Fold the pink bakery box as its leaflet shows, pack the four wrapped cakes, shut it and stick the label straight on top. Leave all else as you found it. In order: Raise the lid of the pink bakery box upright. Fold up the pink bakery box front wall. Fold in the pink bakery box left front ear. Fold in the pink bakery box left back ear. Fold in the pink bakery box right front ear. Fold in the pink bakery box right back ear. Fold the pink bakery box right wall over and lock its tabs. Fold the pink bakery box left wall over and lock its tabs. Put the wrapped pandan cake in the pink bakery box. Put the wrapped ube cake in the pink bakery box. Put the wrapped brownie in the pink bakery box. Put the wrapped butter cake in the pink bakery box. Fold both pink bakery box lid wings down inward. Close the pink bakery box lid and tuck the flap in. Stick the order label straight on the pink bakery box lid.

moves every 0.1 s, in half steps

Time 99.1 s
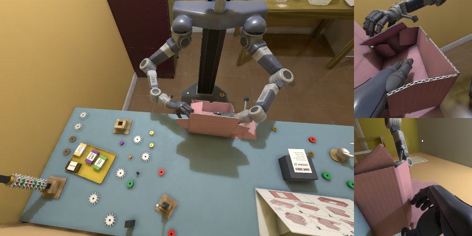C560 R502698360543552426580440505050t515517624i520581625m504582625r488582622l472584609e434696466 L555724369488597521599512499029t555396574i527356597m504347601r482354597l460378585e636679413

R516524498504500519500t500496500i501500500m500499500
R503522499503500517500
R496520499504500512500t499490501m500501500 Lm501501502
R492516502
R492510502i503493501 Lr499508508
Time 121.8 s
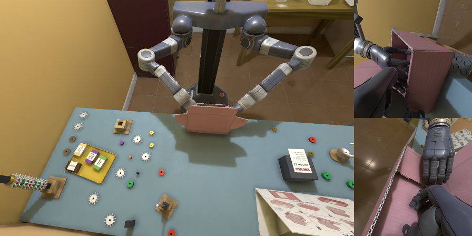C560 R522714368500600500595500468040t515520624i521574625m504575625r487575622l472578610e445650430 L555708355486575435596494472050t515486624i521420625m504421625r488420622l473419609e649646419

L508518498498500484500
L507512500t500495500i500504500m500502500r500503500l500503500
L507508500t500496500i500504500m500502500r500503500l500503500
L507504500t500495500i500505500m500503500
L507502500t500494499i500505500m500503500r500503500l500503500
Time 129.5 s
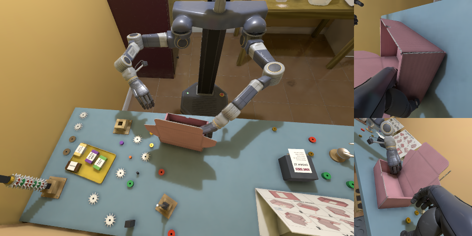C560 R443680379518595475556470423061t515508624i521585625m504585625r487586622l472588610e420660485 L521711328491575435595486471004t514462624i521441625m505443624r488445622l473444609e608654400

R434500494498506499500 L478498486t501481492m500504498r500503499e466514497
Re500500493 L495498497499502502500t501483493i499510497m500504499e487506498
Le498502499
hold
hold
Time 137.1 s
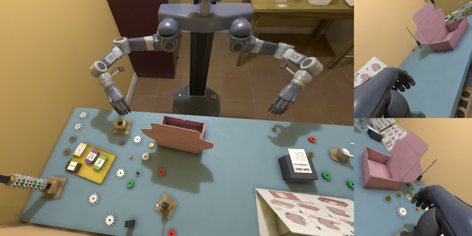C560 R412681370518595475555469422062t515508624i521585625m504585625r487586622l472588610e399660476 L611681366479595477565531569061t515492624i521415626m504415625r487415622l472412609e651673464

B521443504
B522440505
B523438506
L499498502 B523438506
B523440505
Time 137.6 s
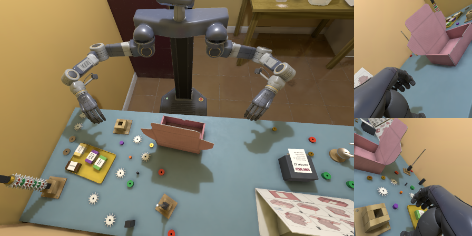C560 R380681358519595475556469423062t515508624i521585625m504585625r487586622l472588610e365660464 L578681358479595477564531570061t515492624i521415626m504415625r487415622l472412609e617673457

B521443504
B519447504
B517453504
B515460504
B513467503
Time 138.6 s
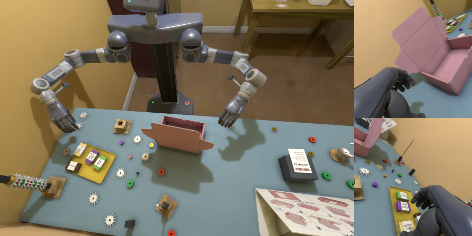C560 R350680347519595475558469425062t515508624i521585625m504585625r487586622l472588610e329660451 L549681350480595476563531571061t515492624i521415626m504415625r487415622l472412609e582673448

hold
hold
hold
hold
hold
hold
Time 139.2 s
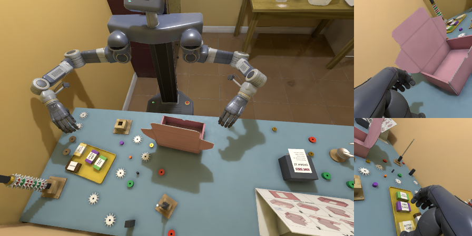C560 R350681347519595475558469424062t515508624i521585625m504585625r487586622l472588610e329660451 L548681350480595476563531571061t515492624i521415626m504415625r487415622l472412609e582673448

Re503526492
Re507554478
Re511558473
Re513554473
Re516552470
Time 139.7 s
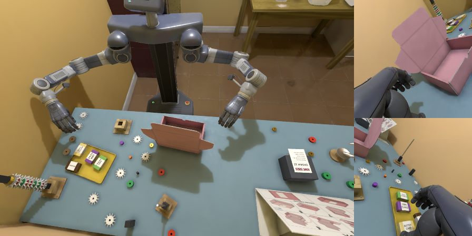C560 R350681347519595475558469424062t515508624i521585625m504585625r487586622l472588610e331672446 L548681350480595476563531571061t515492624i521415626m504415625r487415622l472412609e582673448

Re521552466
Re523548462
Re524544463
Re527540460
R506498494503504502500t500495500i500505500m500505500r500505500l500505498e527530460
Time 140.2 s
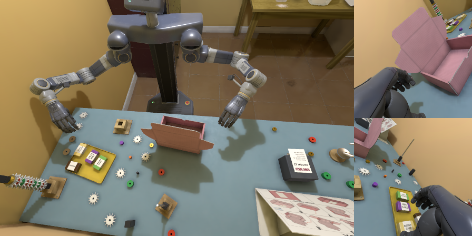C560 R350681347519595475558469425062t515508624i521585625m504585625r487586622l472588610e338685436 L548681350480595476563531571061t515492624i521415626m504415625r487415622l472412609e582673448

R528502473515524510500t500487500i500513500m500514500r500512500l500511495e516504462
R549504451526544515500t500486500i500511501r500512500l500512495e503474459
R558506438528552516500i500509500m500510500r500509500l500508497
R558510431524554511500
R556514427518556505500
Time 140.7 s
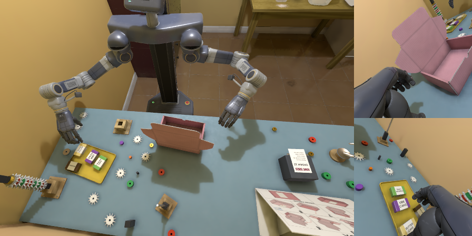C560 R361683333503600492526492404091t515493624i521599626m504600625r487600622l472600605e341680423 L548681350480595476563531571061t515492624i521415626m504415625r487415622l472412609e582673448

R556518424512558503500i500501500
R556524420506558502500
R558528414503560499500e558470421
R557534408503562499500e574468417
R551534414500556500500e584472421
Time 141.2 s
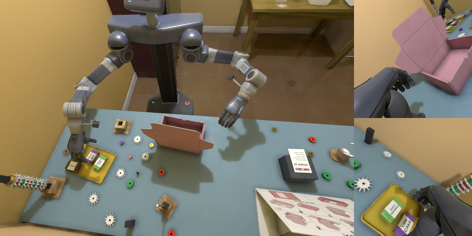C560 R377690310500600500470500405092t515493624i521600625m504600625r487600622l472600605e356671401 L548681350480595476563531571061t515492624i521415626m504415625r487415622l472412609e582673448

R529522450500534500500
R506506487
hold
hold
hold
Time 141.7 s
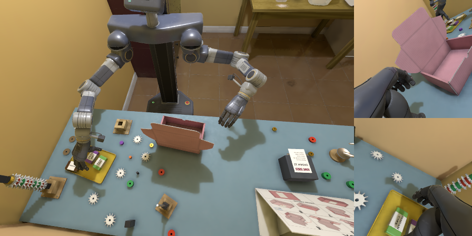C560 R380693304500600500456500410092t515493624i521600626m504600625r487600622l472600605e362669396 L548681350480595476563531571061t515492624i521415626m504415625r487415622l472412609e582673449

hold
R499502502
hold
hold
hold
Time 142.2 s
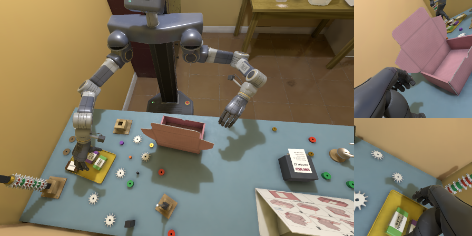C560 R380693303500600500456500410092t515493624i521600626m504600625r487600622l472600605e362669396 L548681350480595476563531571061t515492624i521415626m504415625r487415622l472412609e582673449

R502536501500498500500t500501500m500499500
R502572501500496500500t500506501i500497500m500498500
R500576500t501500500i499500500m501500500
R499562502t500499500i500501500m501500500
R498550503i500501500
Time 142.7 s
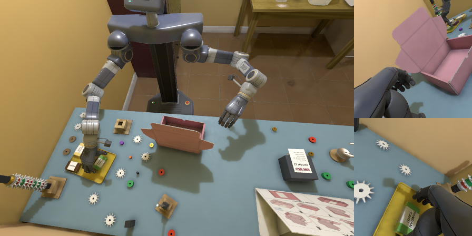C560 R381710303500600500458500409090t515494625i521600626m504599625r487600622l472600605e363678398 L548681350480595477563531571061t515492624i521415626m504415625r487415622l472412609e582673448

R499538502t500503500i500496500m500495500r500497500l500497502e500516507
R499520502r500496500l500496502e498504503
Ri500496500m500495500r500496500
Rt500503499i500496499m500495500r500496500l500498501
Rt500503500i500496500m500495500r500496500l500496501
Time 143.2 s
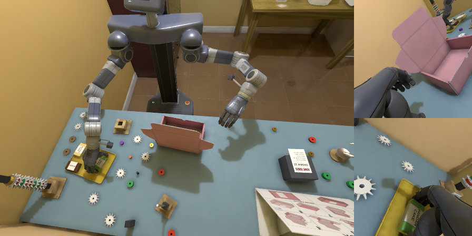C560 R381714303500600500458500409078t516499625i521593625m504592625r487595622l472596607e362680399 L548681350480595476563531571061t515492624i521415626m504415625r487415622l472412609e582673448

Rt499503500i500496500m500495500r500496500l501496502
Rt499505500i500494500m500495500r500496500
Rm500495500r500496500l500492502
Rt500501500i500495500m500499500r500495500l500492501
Rt500502500i500499500r500493500l500495501
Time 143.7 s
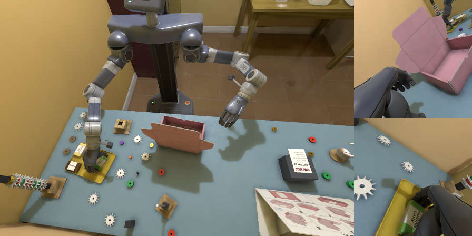C560 R381714303500600500458500409071t515501624i521587625m504588625r487588622l473585609e362680399 L548681350480595476563531571061t515492624i521415626m504415625r487415622l472412609e582673448

Rt501507501i500498501m500499500
Rt501508501i500498500
Rt500509500i500497500m500498500r501500500l500499500
Rt499507500i500496500
Rm500498500r500499500
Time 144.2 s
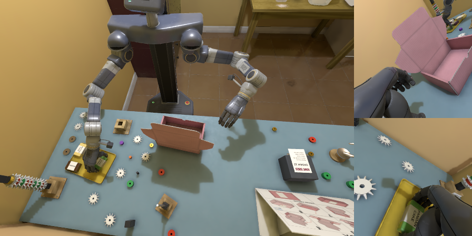C560 R381714303500600500458500409068t515504625i521587625m504587625r488587622l472585609e362680399 L548681350480595476563531571061t515492624i521415626m504415625r487415622l472412609e582673448

Rr500499500
Rt500506500i500496500m500497500l500498500
Rt500507500i500496500
hold
hold
R498498503i500495500m500497500l500499500
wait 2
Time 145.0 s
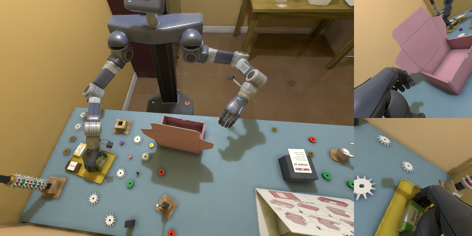C560 R381714303500600500458500409064t515506625i521585626m504585625r488586622l472582609e362680399 L548681350480595476563531571061t515492624i521415626m504415625r487415622l472412609e582673448

Rt500507500i500495500m500497500
hold
R501486503
R501462503
R502446504
R506442506t500507500m500497499r500499500l500499500
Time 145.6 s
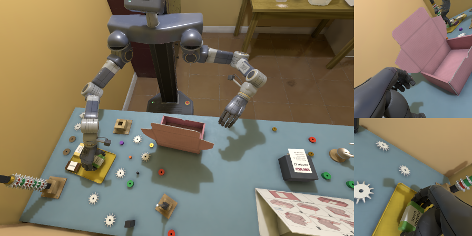C560 R381705304500600500458500409063t515507624i521584626m504585626r488586622l472582609e362677398 L548681350480595476563531571061t515492624i521415626m504415625r487415622l472412609e582673448

R520442521500492500500
R546438543500482500500
R571440567500470500500e481490511
R590444584500460500500e482496512
R596454593500454500500e488502511
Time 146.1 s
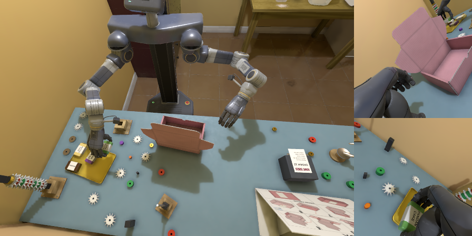C560 R399690320499600499483499401062t515507624i521584626m504584625r488585622l472581609e358674400 L548681350479595476563531571061t515492624i521415626m504415625r487415622l472412609e582673448

R592468596501452498500e491508511
R586480598501450498500e493512510
R582486603503444499500t500507500i500495500m500497500l500499500e493516510
R583488606503440499500e498514506
R584490604501438498500e503514502
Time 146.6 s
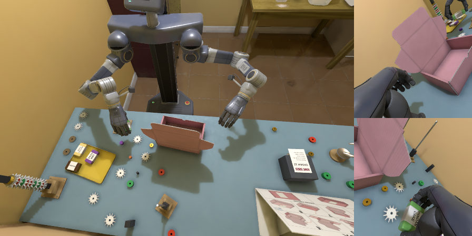C560 R423685347499600499534500406061t515507624i521583626m504583625r488585622l472580609e356677402 L548681350479595477563531571061t515492624i521415626m504415625r487415622l472412609e582673448

R587492592501440498500
R591494573503444499500
R598496544503448499500
R608500515501452498500
R618504485501454498500e577482450
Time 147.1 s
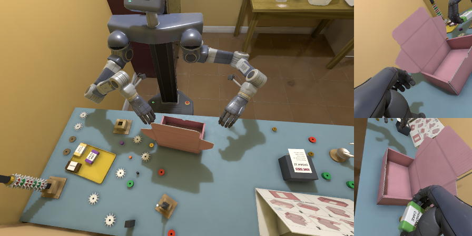C560 R451684360500600500576501435061t515507624i521583626m504583625r488585622l472580609e367677395 L548681350480595476563531571061t515492624i521415626m504415625r487415622l472412609e582673448

R628506463500456500500
R631508448498460499500
R629510437499462497500
R618514435499466497500
R606516439498472499500e608470486
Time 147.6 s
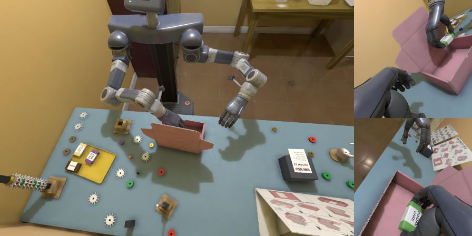C560 R486687344499600501594501467060t515508624i521583626m504583625r488585622l472580609e397670384 L549681350480595477563531571061t515492624i521415626m504415625r487415622l472412609e582673448

R587524450497478498500e593476495
R564534461497486498500e574488501
R543552471498492499500
R528572480498496499500
R514576490498498499500
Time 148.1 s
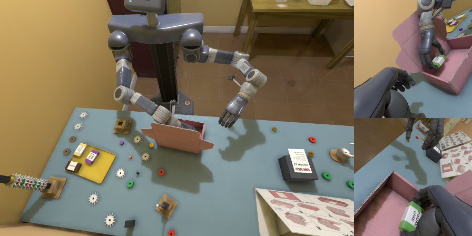C560 R501702335499600501597501477060t515508624i521583626m504583625r488585622l472580609e416669384 L549681350480595476563531571061t515492624i521415626m504415625r487415622l472412609e582673448

R504564498
R497550501
R497540501
R499528502
hold
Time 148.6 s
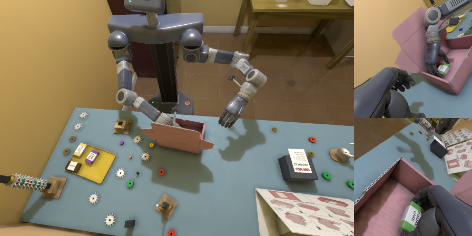C560 R501714335500600500597500477060t515508624i521583626m504583625r488585622l472580609e416676386 L549681350480595476563531571061t515492624i521415626m504415625r487415622l472412609e582673448

Rt501504500i500498500m500499500
Rt500499500i500500501m500500501
Rt500498500i500502500m500502500r500502500l500502500
Rt500497500i500503500m500503500r500503500l500503500
Rt500496500i500504499m500504499r500505500l500504500
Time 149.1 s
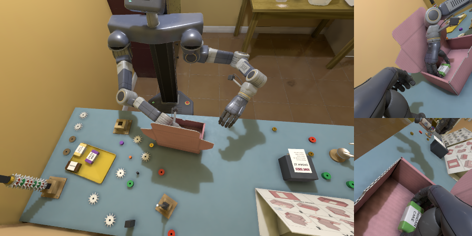C560 R501713335500600500597500477066t515505624i521585626m504586626r488587622l472582610e416676386 L549681350479595476563531571061t515492624i521415626m504415625r487415622l472412609e582673448

Rt500493500i500509500m500509500r500508500l500508499
Rr500506500l500510498
Rt500497500i500505500
Rl501504499
Rt500501500
hold
Rl500501500
Rl499502500
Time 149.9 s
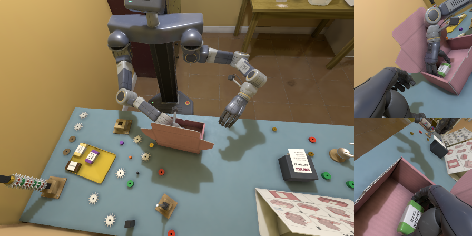C560 R501713335500600500597500477079t515500624i521593626m504594626r488594622l473593608e416676386 L549681350479595476563531571061t515492624i521415626m504415625r487415622l472412609e582673448

Rl499502499
hold
R496486502
R498460503
R492430504e494462491
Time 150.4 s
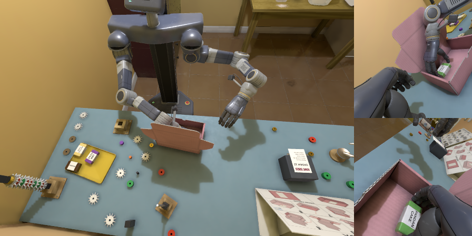C560 R501710335500600500597500477079t515500624i521593626m504594626r488594622l473592608e416675385 L549681350479595477563531571061t515492624i521415626m504415625r487415622l472412609e582673448

R482402512500502500500
R463406523500508500500
R442436536500514500500
R418462546500520500500i500501500r500501500
R401476559501524498500e395522509
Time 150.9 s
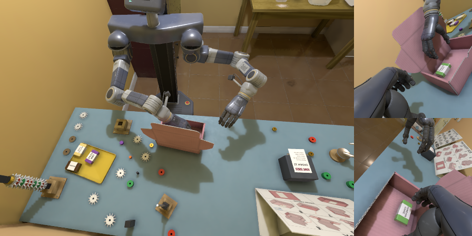C560 R488690342500600499595500467079t515500624i521594626m504594626r488594622l473592608e401670383 L549681350479595476563531571061t515492624i521415626m504415625r487415622l472412609e582673448

R386482566501530498500t500499500m500501500l499504498
R374488570502536501500
R368490564502538501500i500501500r500501500l499505498e394522540
R368492554502540501500e398520548
R371496534502542501500e412520552
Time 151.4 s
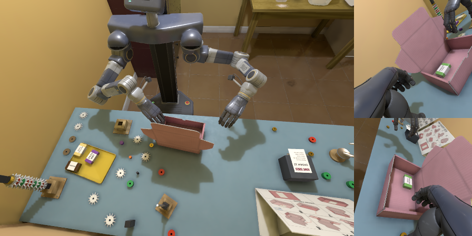C560 R454686359500600499578499438081t515499624i521595626m504595626r488595622l472594607e370677393 L549681350479595476563531571061t515492624i521415626m504415625r487415622l472412609e582673448

R378498510502544501500e427516552
R385500485503546499500l500502499e439510548
R387500463503548499500e449506543
R389502447502550501500e462500535
R392502435502554501500e472496524
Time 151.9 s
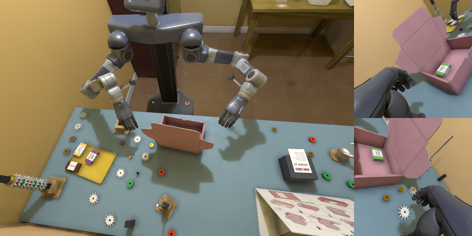C560 R422686353501600500543500410081t515499624i521595626m504595626r488595622l473594607e354680406 L549681350479595476563531571061t515492624i521415626m504415625r487415622l472412609e582673448

R394502429500554500500e479490517
R393502423499554502500
R394504422499552502500
R396506425499548502500
R399508428499544502500
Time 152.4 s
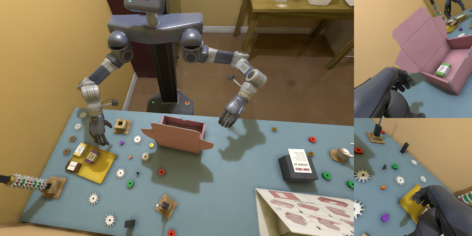C560 R393688332500600500494500400081t515499624i521595626m504595626r488596622l473594607e350678408 L548681350480595476563531571061t515492624i521415626m504415625r487415622l472412609e582673448

R401514429499542502500e501482491
R401518429499538502500e505484489
R400522426497536501500e512484482
R425520443497528501500e512484482
R466508475e507492490
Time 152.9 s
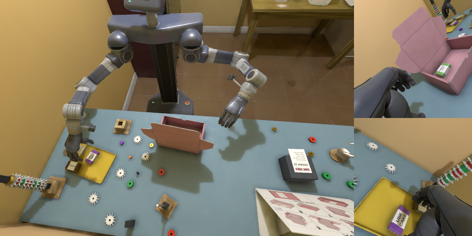C560 R367693313501600501460501409081t515499624i521595626m504595626r488596622l473594607e352673405 L548681350480595476563531571061t515492624i521415626m504415625r487415622l472412609e582673448

hold
hold
R502500501
hold
hold
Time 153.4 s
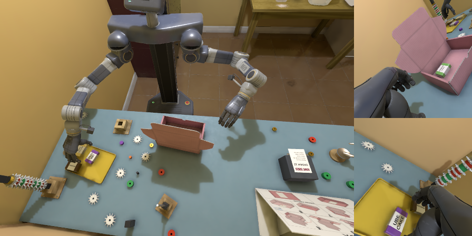C560 R366693312500600500459500409081t515499624i521595626m504595626r488596622l473594607e352673405 L548681350480595476563531571061t515492624i521415626m504415625r487415622l472412609e582673448

R502500501
R502500501
hold
hold
R502534501500498500500
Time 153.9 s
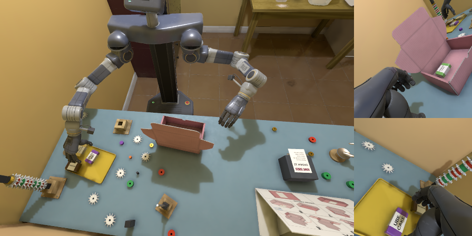C560 R367694312500600500459499409081t515499624i521595626m504595626r488596622l473594607e353673405 L548681350480595476563531571061t515492624i521415626m504415625r487415622l472412609e582673448

R503566499
R501570498500498500500
R500556500
R501546503
R499536504t500504500i500497500m500496500r500497500l500495502
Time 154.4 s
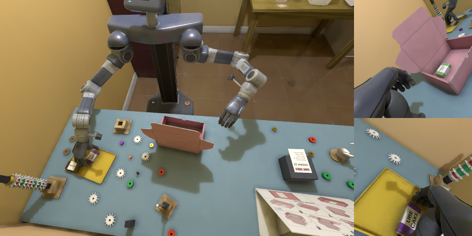C560 R367711312500600500461500408081t515499624i521595626m504595626r488596622l473594607e354683407 L548681350480595476563531571061t515492624i521415626m504415625r487415622l472412609e582673448

R499520502t500505500i500496500m500495500r500496500l500494502
R497506501
R499500502t500504500i500496500m500495500r500496500l500495500
Rt500499500i500496500m500495500r500496500l500496500
Rt500499500m499500500r500496500l500496500
